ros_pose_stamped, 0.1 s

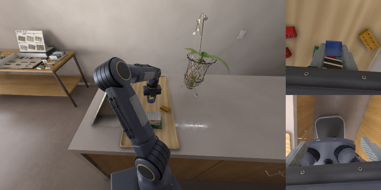R 368 -78 444, 0 0 -100, 0 -100 0, 110. L 175 580 116, 0 0 -100, 99 -12 0, 31. Base. Head 76 44. Camera -9 82 680, 17 70 -70, 97 -24 0
right_pose: {position: {x: 0.3683, y: -0.0776, z: 0.4441}, orientation: {x: 1.000, y: 0.000, z: -0.001, w: 0.001}}
right_gripper: {position: 0.1100}
left_pose: {position: {x: 0.1751, y: 0.5799, z: 0.1158}, orientation: {x: -0.749, y: -0.663, z: 0.001, w: 0.000}}
left_gripper: {position: 0.0307}
base: {forward: 0.0000, left: 0.0000, turn_left: 0.000}
head: {pan: 1.326, tilt: 0.769}

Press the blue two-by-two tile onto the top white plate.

right_pose: {position: {x: 0.3684, y: -0.0775, z: 0.4441}, orientation: {x: 1.000, y: 0.000, z: 0.000, w: 0.000}}
left_pose: {position: {x: 0.1851, y: 0.5281, z: 0.1225}, orientation: {x: -0.783, y: -0.622, z: 0.002, w: -0.002}}
left_gripper: {position: 0.0011}
